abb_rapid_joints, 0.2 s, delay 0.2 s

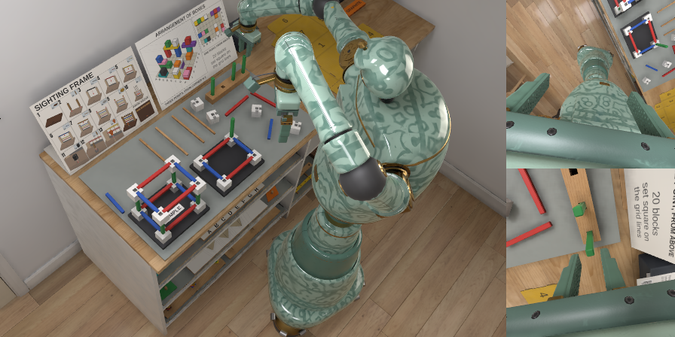R joints 40 81 -57 70 113 -83 -32, 346 -636 162, 0 -1 -100, 69 -72 0, 28. L joints 150 25 -101 84 -93 141 -172, 326 123 674, 0 0 -100, 0 -100 0, 110. Torso joints 495. Base. Camera 508 889 1612, -10 -55 -83, -100 5 9
T_ROB_R: MoveAbsJ [39.5,81.0,-56.7,70.5,113.0,-83.2,-32.4], vmax, fine, tool0;
T_ROB_R: g_MoveTo 28.3;
T_ROB_L: MoveAbsJ [150.5,25.3,-101.4,84.0,-92.7,141.3,-172.1], vmax, fine, tool0;
T_ROB_L: g_MoveTo 110.0;
Set_torso [495.1];
Set_base [0.0,0.0,0.0];

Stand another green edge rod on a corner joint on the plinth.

T_ROB_R: MoveAbsJ [36.4,75.6,-57.5,64.2,109.9,-77.0,-37.1], vmax, fine, tool0;
